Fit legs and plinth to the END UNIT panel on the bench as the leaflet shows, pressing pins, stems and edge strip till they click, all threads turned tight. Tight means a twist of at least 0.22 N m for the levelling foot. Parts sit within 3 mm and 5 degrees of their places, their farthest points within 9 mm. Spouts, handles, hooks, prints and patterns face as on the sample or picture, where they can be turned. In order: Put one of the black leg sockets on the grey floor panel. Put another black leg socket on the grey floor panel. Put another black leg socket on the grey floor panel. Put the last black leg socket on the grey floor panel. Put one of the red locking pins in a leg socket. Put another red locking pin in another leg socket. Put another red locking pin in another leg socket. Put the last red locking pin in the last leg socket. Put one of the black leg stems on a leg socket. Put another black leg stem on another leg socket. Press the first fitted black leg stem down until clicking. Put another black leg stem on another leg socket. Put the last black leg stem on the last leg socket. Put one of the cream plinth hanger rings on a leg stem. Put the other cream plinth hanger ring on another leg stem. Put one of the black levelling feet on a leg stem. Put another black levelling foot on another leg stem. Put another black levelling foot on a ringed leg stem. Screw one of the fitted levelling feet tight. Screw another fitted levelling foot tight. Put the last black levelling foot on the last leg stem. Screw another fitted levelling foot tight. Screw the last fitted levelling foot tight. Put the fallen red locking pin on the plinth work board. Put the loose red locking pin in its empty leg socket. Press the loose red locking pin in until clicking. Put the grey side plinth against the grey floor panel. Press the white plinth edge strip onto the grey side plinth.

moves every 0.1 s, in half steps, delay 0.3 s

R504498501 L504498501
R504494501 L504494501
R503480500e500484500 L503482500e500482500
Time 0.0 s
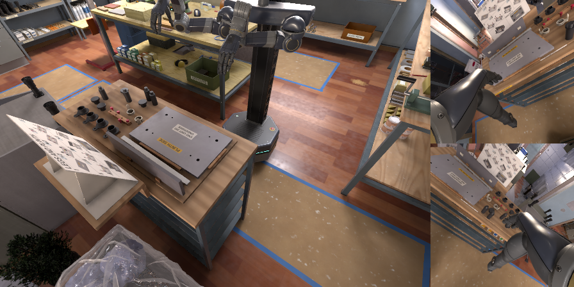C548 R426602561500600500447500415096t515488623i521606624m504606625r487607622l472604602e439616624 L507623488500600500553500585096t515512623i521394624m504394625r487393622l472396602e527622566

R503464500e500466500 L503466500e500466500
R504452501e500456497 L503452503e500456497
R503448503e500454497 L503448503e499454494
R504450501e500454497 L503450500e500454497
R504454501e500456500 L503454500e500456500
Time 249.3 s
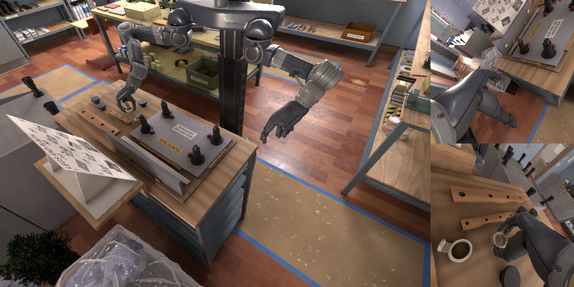C548 R375672476500600500401500489034t515521625i524570626m506569625r490540559l479539554e376604552 L550632382500600500592500540096t515512623i523394624m506394625r490460566l478461560e605617450

R561438449500464500500e499466460
R565436447500462500500t502522495r500502499l500501499e503468453
R565438447500464500500e503470453
R561448449498468499500e503476456
R554460454498470499500e503504453
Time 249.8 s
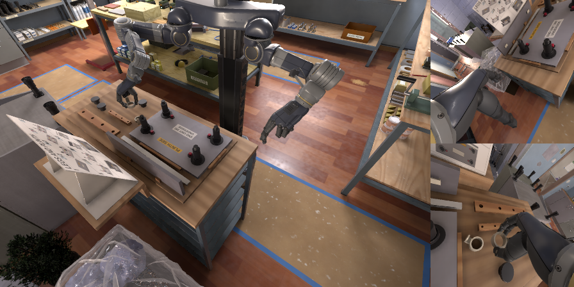C548 R386657466500600500406500467034t515521624i524570626m506569625r490542556l478541552e376596545 L550632382500600500592500540096t515512623i523394624m506394625r490460566l478461560e605617450

R546474460500474500500e498524459
R542484465500474500500
R550490459498470499500
R559492451498466499500
R563496446500464500500e511500446
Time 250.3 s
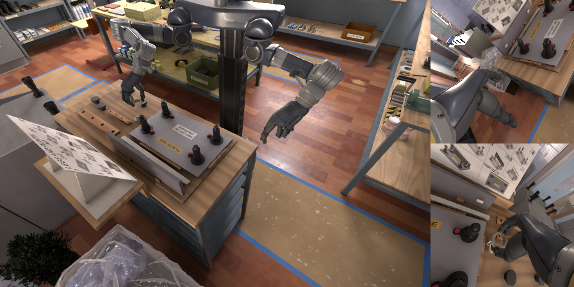C548 R401644453499600500420500441034t515521624i524570626m506569625r490543556l478542551e377593533 L550632382500600500592500540096t515512623i523394624m506394625r490460566l478461560e605617450

R565498445500462500500e514500446
R566500446500462500500e515508445
R566500446498462499500e518512444
R565500445498464499500e521506447
R563498446498464499500
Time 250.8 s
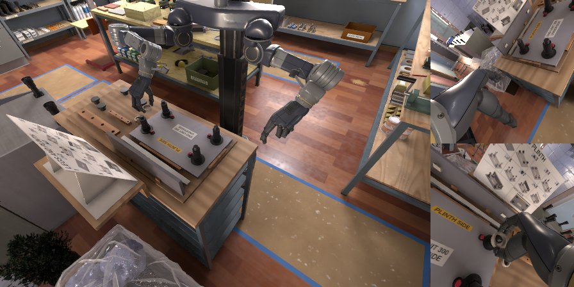C548 R418643438500600500443500418034t515521624i524570626m506569625r490543556l478542551e379594519 L550632382500600500592500540096t515512623i523394624m506394625r490460566l478461560e605618450

R566498446498462499500
R566498446498462499500
R563498446500462500500e532510446
R563498446500464500500e535504449
R565500447497464500500e541508448
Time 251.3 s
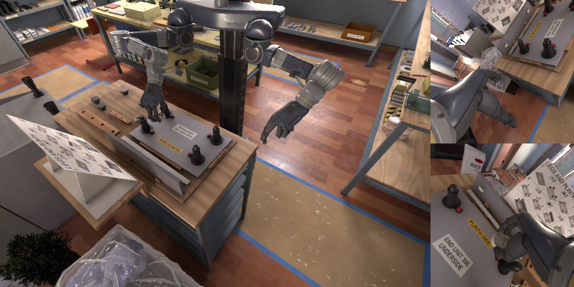C548 R436643422500600500476500403034t515521624i524570626m506569625r490543556l478542551e386597504 L550632382500600500592500540096t515512623i523394624m506394625r490460566l478461560e605618450

R566500446497462500500e541518451
R565500445498462499500e548514449
R563506446498464499500
R561510449498464499500
R558512452498466499500
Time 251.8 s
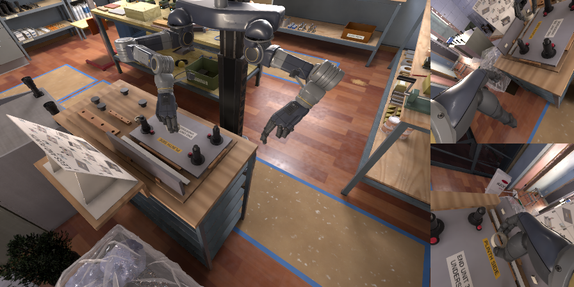C548 R454643406499600500512501401034t515521624i524570626m506569625r490543556l478542551e396600489 L550632382500600500592500540096t515512623i523394624m506394625r490460566l478461560e605618450

R546512463498472499500
R532508474497480500500e537506474
R518504484497488500500
R511502493500494500500
R506502499500496500500
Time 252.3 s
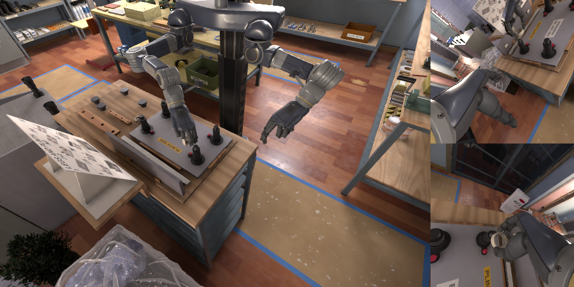C548 R471646392500600501542501409034t515521624i524570626m506569625r490543556l478542551e411605477 L550632382500600500592500540096t515512623i523394624m506394625r490460566l478461560e605618450

R503500500
hold
hold
hold
hold
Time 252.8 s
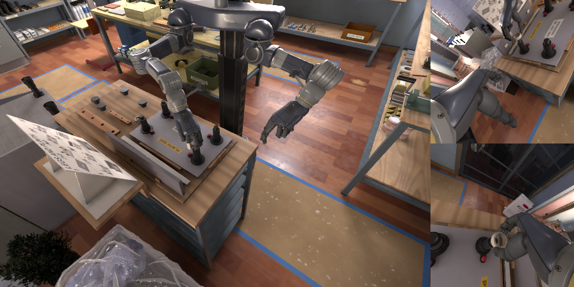C548 R474647389500600500549500413034t515521624i524570626m506569625r490543556l478542551e415606474 L550632382500600500592500540096t515512623i523394624m506394625r490460566l478461560e605618450

R497498503
R496498505
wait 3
R500506503500498500500
R500516503500496500500
R500524503500496500500
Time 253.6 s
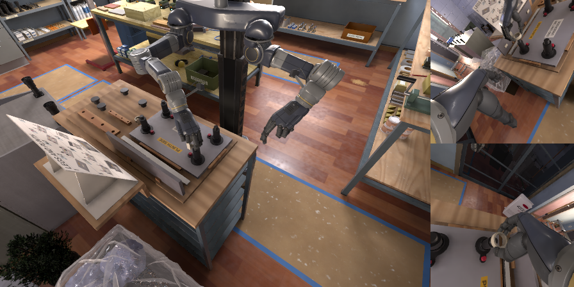C548 R474647389500600500549500413034t515521624i524570626m506569625r490543556l478542551e414606475 L550632382500600500592500540096t515512623i523394624m506394625r490460566l478461560e605618450

R499526504
R499524504498498499500
R499520504
R500514503
R500510503
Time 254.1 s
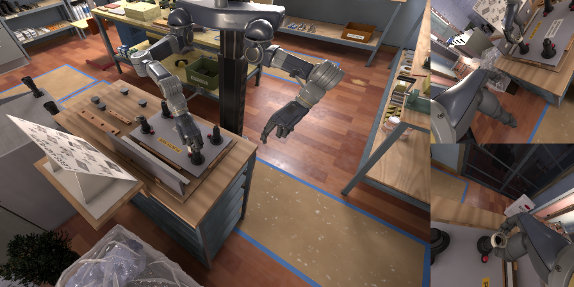C548 R474652389500600500551500414034t515521624i524570626m506569625r490543556l478542551e414609475 L550632382500600500592500540096t515512623i523394624m506394625r490460566l478461560e605618450

hold
R497504503
hold
hold
R499506504
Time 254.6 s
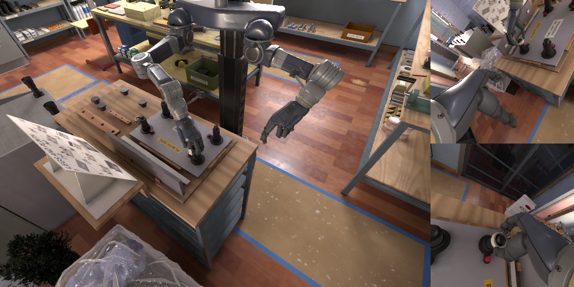C548 R474656389500600500551500414034t515521624i524570626m506569625r490543556l478542551e414611475 L550632382500600500592500540096t515512623i523394624m506394625r490460566l478461560e605618450

R499516504
R497526503
R497532503e504508498
R500530503e506510499
R499522504e504508498
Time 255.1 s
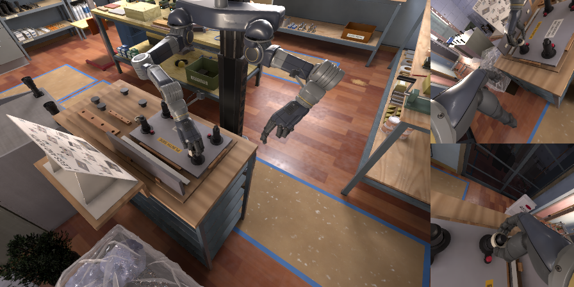C548 R474658389500600500551500414034t515521624i524570626m506569625r490543556l478542551e414612475 L550632382500600500592500540096t515512623i523394624m506394625r490460566l478461560e605618450

R499516504e504510498
R497512503
hold
hold
Rt501522495i498486496
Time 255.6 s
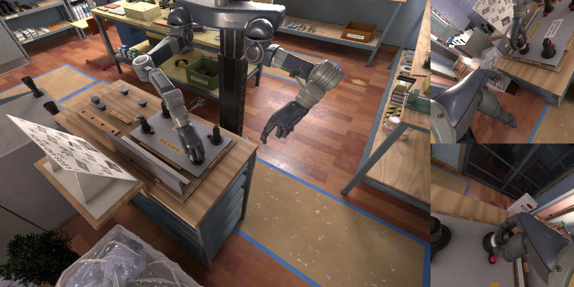C548 R474665389500600500551500414034t515521624i524570626m506569625r490543556l478542551e414615475 L550632382500600500592500540096t515512623i523394624m506394625r490460566l478461560e605617450

hold
Rt500516497i499489498m500493498
R497500503t500506499i500497499m500498499
R497502503t500499500i500501500m500501500
Rt500498500i500502500m500502500
R499498504t500497500i500503500m500503500
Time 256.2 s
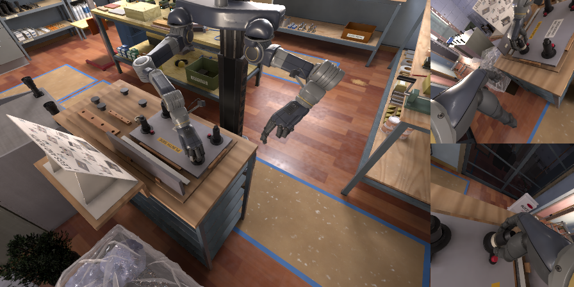C548 R474666389500600500551500414034t514521625i523570626m506569625r490543556l478542551e414616476 L550632382500600500592500540096t515512623i523394624m506394625r490460566l478461560e605617450

R500488503t500496500i500504500m500504500
R500472503i500506500m500504500r500498502l500499502
R496448507500498500500t500496500i500506500m500506500r500499504l501498503
R491430511500496500500t500498500i500504499m500504500r500497504l501498506
R484426516500494500500i500501499r500499505l500500504e485462506
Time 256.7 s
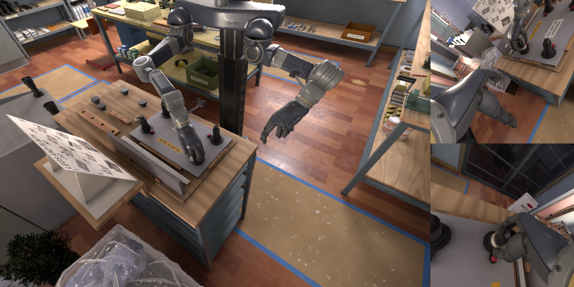C548 R474666389500600500551500414042t515517625i524574626m506574625r490543556l478542551e414616476 L550632382500600500592500540096t515512623i523394624m506394625r490460566l478461560e605617450

R476432522500492500500r500500504l500500503
R470450527500488500500r500500504l500500502
R465470533500484500500r500500502
R461484535500486500500r500500502l501500501
R458490538500488500500r500500502l501500501
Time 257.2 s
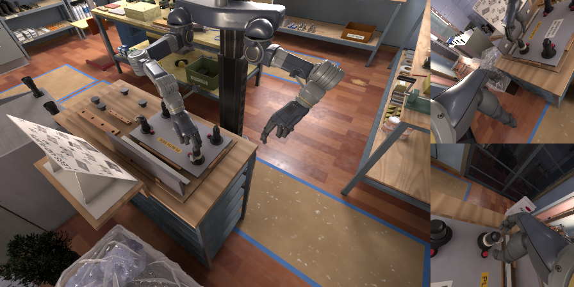C548 R470649392500600500555500416050t514514625i524579625m506579625r490541562l478540557e410608477 L550632382500600500592500540096t515512623i523394624m506394625r490460566l478461560e605617450

R455494541500482500500
R450496544500476500500l500499501e465512533
R437498554501472498500e460514542
R425498565503468500500e459518546
R420498568502466501500e461520550
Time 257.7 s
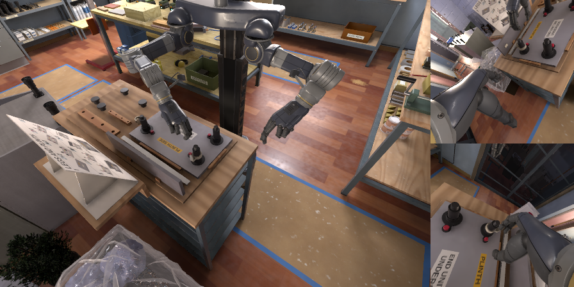C548 R460644401500600499566500425050t514514625i524579625m506579625r490540566l479540559e401609484 L550632382500600500592500540096t515512623i523394624m506394625r490460566l478461560e605617450

R421496570500466500500e465516549
R421496570500466500500e469510547
R421498570502466501500e474508544
R420498568503466500500e478508542
R421500567501468498500e481506539
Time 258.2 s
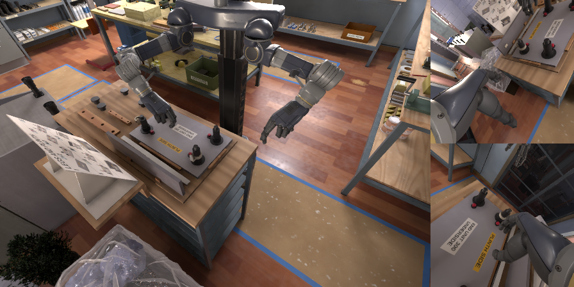C548 R440644418500600499586500448050t514514625i524579625m506579625r490540566l478539560e389614498 L550632382500600500592500540096t515512623i523394624m506394625r490460566l478461560e605617450

R429502560500470500500e485504534
R437504554502474501500e488500527
R435510555502474501500e489502525
R432518560502472501500e490506528
R432534560502472501500e491510529
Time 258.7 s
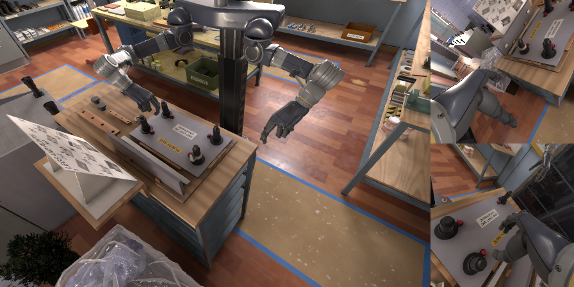C548 R419644435500600499597499477050t514514625i524579625m506579625r490540566l478539560e383616510 L550632382500600500592500540096t515512623i523394624m506394625r490460566l478461560e605617450

R433548559502474501500e489498532
R439558551500476500500e487484534
R449560546500478500500e491488526
R461550535500484500500e497502513
R474536525500488500500
